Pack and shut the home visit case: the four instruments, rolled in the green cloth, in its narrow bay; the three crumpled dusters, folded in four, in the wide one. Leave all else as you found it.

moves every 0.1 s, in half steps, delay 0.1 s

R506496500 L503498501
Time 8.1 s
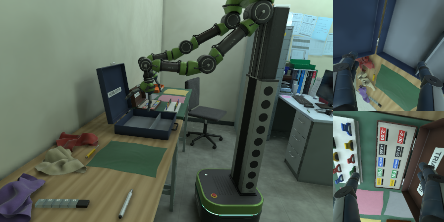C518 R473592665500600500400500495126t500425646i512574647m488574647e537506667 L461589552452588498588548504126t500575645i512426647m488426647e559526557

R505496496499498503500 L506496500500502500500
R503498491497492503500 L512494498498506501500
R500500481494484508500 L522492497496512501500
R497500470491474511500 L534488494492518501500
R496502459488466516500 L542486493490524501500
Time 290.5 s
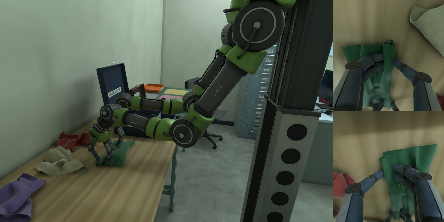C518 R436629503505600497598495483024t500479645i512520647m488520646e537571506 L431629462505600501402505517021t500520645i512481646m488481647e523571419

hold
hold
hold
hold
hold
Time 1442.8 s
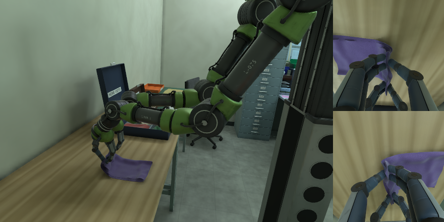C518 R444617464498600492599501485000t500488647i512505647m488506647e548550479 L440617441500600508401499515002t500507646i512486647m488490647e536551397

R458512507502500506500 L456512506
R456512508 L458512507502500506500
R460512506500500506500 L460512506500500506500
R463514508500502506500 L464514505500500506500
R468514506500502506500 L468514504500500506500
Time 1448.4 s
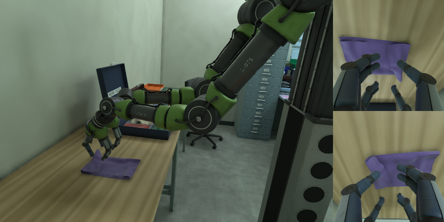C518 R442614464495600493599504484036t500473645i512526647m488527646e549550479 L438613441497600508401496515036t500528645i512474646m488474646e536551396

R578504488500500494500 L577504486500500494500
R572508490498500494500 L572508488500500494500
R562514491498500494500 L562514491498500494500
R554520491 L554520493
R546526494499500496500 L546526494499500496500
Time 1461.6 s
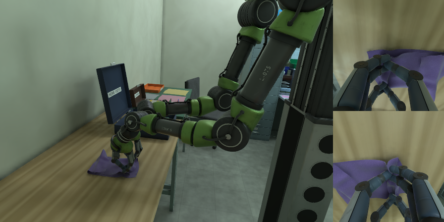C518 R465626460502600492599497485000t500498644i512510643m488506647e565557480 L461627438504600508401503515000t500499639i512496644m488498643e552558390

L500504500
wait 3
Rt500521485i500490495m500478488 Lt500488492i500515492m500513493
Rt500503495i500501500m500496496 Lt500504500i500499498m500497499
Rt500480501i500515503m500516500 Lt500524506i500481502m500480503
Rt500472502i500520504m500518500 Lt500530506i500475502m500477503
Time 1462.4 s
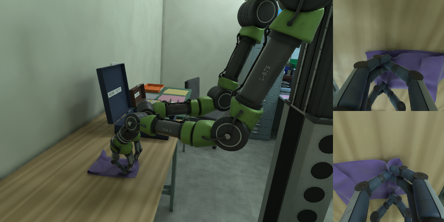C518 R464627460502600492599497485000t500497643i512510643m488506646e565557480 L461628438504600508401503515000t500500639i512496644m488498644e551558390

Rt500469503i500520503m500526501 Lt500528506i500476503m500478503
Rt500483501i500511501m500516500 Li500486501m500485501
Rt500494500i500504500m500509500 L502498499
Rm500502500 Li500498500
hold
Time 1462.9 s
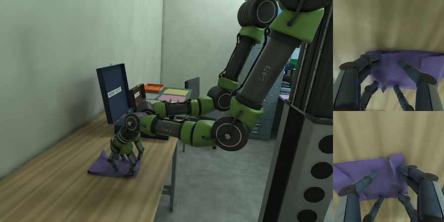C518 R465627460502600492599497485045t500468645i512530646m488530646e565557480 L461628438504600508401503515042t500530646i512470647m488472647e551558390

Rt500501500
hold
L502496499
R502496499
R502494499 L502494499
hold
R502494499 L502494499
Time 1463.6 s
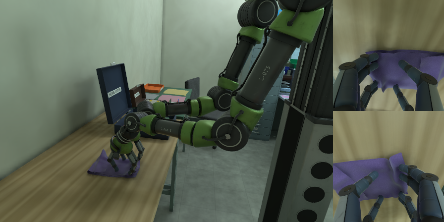C518 R465627460502600492599497485044t500469645i512530646m488530646e565557480 L461627438504600508401503515043t500531646i512470647m488470647e551558390

R503494501
R503494501 L502494499
R503494501 L502494499
R500494500 L503494501
R500494500 L503494501
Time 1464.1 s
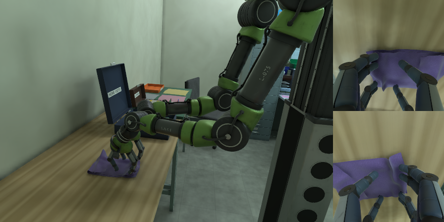C518 R465626460502600492599497485044t500469645i512530646m488530646e565557480 L461626438504600508401503515043t500531646i512470647m488470647e552558390

R500494500 L501494502
R502494499 L500494500
R502494499 L500494500
hold
R502496499 L502496499
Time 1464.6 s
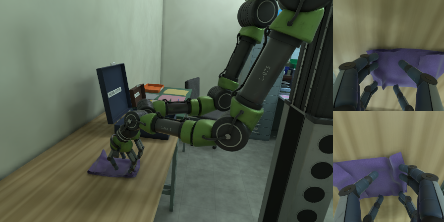C518 R464625460501600492599497485044t500469645i512530646m488530646e565557480 L461625438504600508401503515043t500531646i512470647m488470647e552558390

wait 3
R502500499
R503502501 L503502501
R501506502498500501500 L503506503
R501510504 L502510506
R501512504 L502512508502500499500
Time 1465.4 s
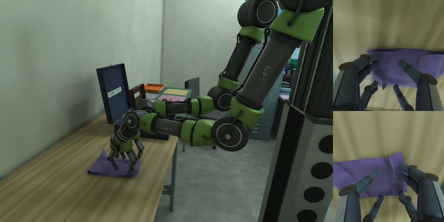C518 R464625460502600492599497485044t500469645i512530646m488530646e565557480 L461626439504600508401503515043t500531646i512470647m488470647e552558390

R499512504498500501500 L501512508
R499510503 L502510508
R501508502 L502506506
hold
L502502499
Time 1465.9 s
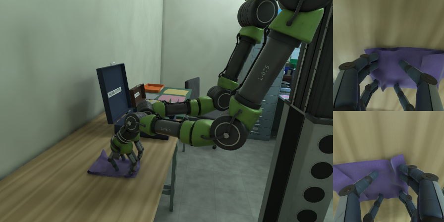C518 R464628461501600491599497485044t500469645i512530646m488530646e564557481 L461628440504600509401503515043t500531646i512470647m488470647e551557391

L502500499
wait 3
R502502499 L502502499
R502504499 L502506499
R502508499 L503510501
R502508499 L503510501
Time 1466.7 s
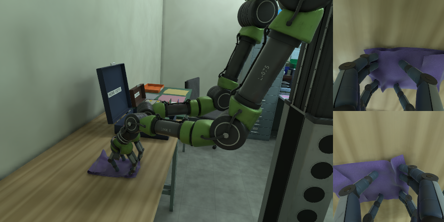C518 R464629461501600491599497485044t500469645i512530646m488530646e564557481 L461629440504600509401503515043t500531646i512470647m488470647e551557391

R502510499 L503510501
R502510499 L503512501t500501500
R502510499 L503510501
R502512499 L503508501
R502510499
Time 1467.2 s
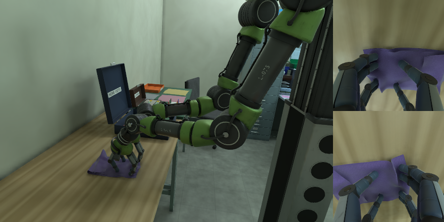C518 R464630461501600491599497485044t500469645i512530646m488530646e564557481 L461630440504600509401502515043t500530645i512469646m488470647e550557392

R502508499t500500501i500499501 Lt500502500i500501501
hold
R504506499
Ri500498501 L504508499502500499500
hold
Rt500499500 Lt500502501
Li500501501
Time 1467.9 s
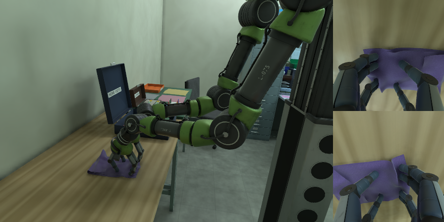C518 R464630461501600491599497485044t500469646i512530646m488530646e564557480 L461630440504600509401503515043t500531645i512470646m488470647e550557392

hold
Rt500499500
Rt500505500i500495500m500495500 L502508499t500496500i500505500m500505500
Lt500495500
R502506499
Rt500505500i500495500m500495500 Lt500495500i500505500m500505500
Rt500505500m500495500 L504506499t500495500i500505500m500505500
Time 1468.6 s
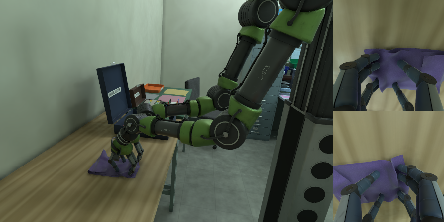C518 R464630461501600491599497485037t500473645i512528646m488526646e563557480 L461630440504600509401503515037t500528645i512472646m488474647e550557391

Rt500505500i500496500 Lt500495500m500505500
Rt500505500i500496500m500495500 L504508499t500495500i500505500m500505500
R504508501t500505500i500496500m500495500 L504508499t500495500m500505500
Rt500505500 Lt500495500i500504500m500505500
Rt500505500i500496500m500495500 Lt500495500i500504500m500505500
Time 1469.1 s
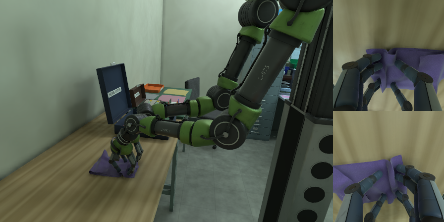C518 R464630461501600491599497485026t500479645i512524646m488520646e563557480 L461630441504599509401503515026t500522645i512476646m488481647e550557391

R504506501t500505500m500495500 Lt500495500i500504500m500505500
Rt500505500i500496501 Lt500495500i500504501m500506500
R504508501t500505500i500501501m500495500 Lt500495500i500504501m500506500
Rt500505500m500495500 Lt500495500i500504501m500506500
Rt500505500m500495500 Lt500495500i500505500m500506499
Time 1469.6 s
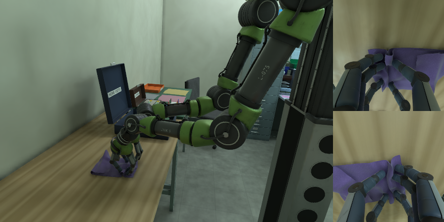C518 R464630461501600491599497485016t500485646i512522646m488514647e564557480 L461630441504599509401503515015t500516646i512480646m488486647e550557391

Rt500506500m500495500 Lt500495500i500505500m500507499
Rt500506500m500494500 Lt500494499i500505500m500507499
R504506501t500506499m500494499 Lt500499499
Rt500501499m500493499 Li500504500m500502499
R504508501m500492499 Li500505500
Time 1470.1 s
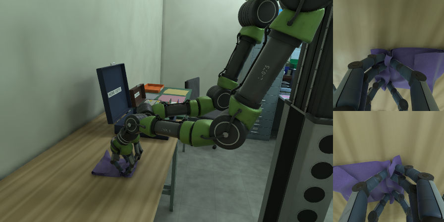C518 R464630461501600491599498485009t500490646i512523646m488510648e563557480 L461629441504599509401503515007t500512646i512485646m488491647e550557391

Rt500502499m500497499
Rt500514494i500492498m500489495 Lt500499500i500499501
Rt500525487i500483495m500481490 Lt500488495i500507497m500509496
Rt500530480i500477491m500475485 Lt500477488i500515493m500518492
Rt500526482m500475486 Lt500470482i500522489m500524488
Rt500524484m500474486 Lt500476485
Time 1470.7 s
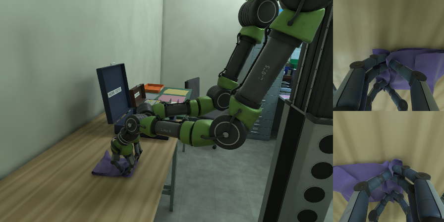C518 R464629461501600490599497485000t500498642i512514644m488508647e563557480 L461630441504599509401503515000t500507643i512490644m488494645e550557392

hold
R505506503i500485494 L504506499
L504508499
hold
R503508501
hold
hold
Li500518492
L503510497
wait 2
R503506501 L504508499
hold
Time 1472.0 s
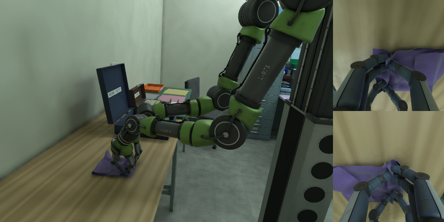C518 R464629461501600490599497485000t500498642i512513644m488508647e564557481 L461630441504599509401503515000t500507643i512491644m488495645e550557391

hold
R504508501
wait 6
R503506501
hold
R503508501
hold
hold
R504506501 L501506497
R503502501 L501504497
R503498501 L501498497
R501492502 L499492498
R501486502 L499484498
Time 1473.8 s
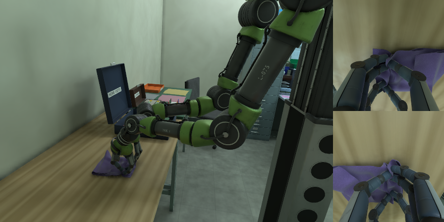C518 R464629461501600490599497485000t500498642i512513644m488508647e564557481 L461630441504599509401503515000t500507643i512491644m488495645e550557392

R500478500 L498476501
R498474501 L498472501
R498472501 L498470501
R498474501 L498472501
R496472501499500503500 L496470499
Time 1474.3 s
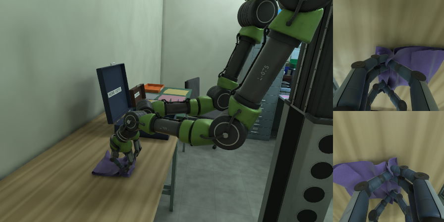C518 R463626461501600491599497485000t500499642i512512644m488508647e564557481 L460626441504599509401503515000t500507643i512492644m488495645e550557391

R496472501 L496470499501500502500
R494468502 L494466500
R494464500 L494464502
R492460501 L492460502
R490458501 L490458501
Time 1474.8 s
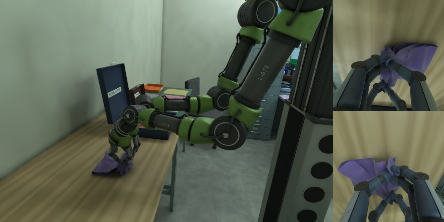C518 R462619461500600490599498485000t500499642i512512644m488508647e564557481 L459619441503599509401502515000t500507643i512492644m488495645e550557391

R490458503 L488458502
R489458504501502502500 L488458502501500502500
R490458503 L490458501
R490460501 L492460501
R492464501 L492464501
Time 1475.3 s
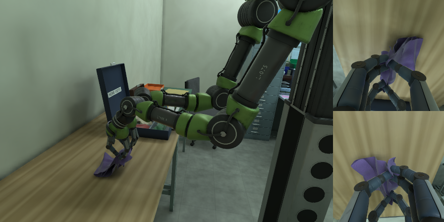C518 R460612462500600490599499484000t500499642i512512644m488508647e562556481 L456612441503599510401501515000t500507643i512492644m488495645e549557392

R494472500 L494472502
R496480501 L496480501499500503500
R498488501
L500494500
L502496499500500500500
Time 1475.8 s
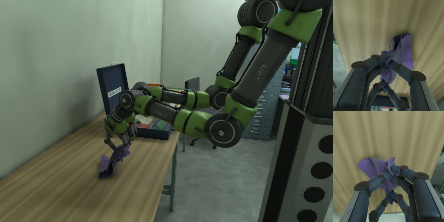C518 R458606462499600490599499484000t500499642i512512644m488508647e561556480 L455606441502600509401500515000t500507643i512492644m488495645e548556392

hold
hold
hold
hold
hold
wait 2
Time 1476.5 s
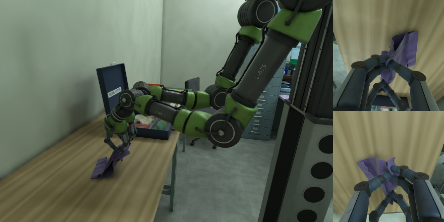C518 R458606462499600490599499484000t500499642i512512644m488508647e561556480 L455606441502600509401501515000t500507643i512492644m488495645e547556392

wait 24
R502494499501500502500 L500494500
R500486500 L498486501
R496474501 L494474502
R492462502 L492462501501500502500
R490448503501500502500 L490450501
R488440502 L488442502501500504500
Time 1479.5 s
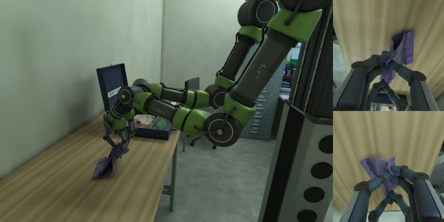C518 R457602462499600491599500484000t500499642i512512644m488508647e560555480 L454602442502600510401500515000t500507643i512492644m488495645e546556393

R486436502501500504500 L486436502
R486434502 L486434502
R489434504 L486434502499500503500
R490434503499498503500 L488434502
R494436502 L494436500499500503500
